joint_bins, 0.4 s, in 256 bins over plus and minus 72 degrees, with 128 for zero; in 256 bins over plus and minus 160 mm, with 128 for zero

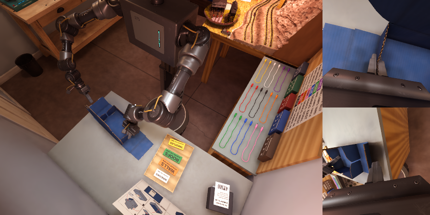R joints 64 49 -101 86 -33 9 -57, 517 -271 73, 13 55 -83, 4 -84 -55, 0. L joints 71 13 -122 88 -42 -42 -23, 532 114 24, 45 -2 -89, -3 -100 1, 3. Torso joints 926. Base. Camera 663 536 1088, -36 -32 -88, -63 78 -3

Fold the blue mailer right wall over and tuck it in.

124 124 131 131 134 124 129 0 128 128 128 128 128 128 128 1 128 128 128 128
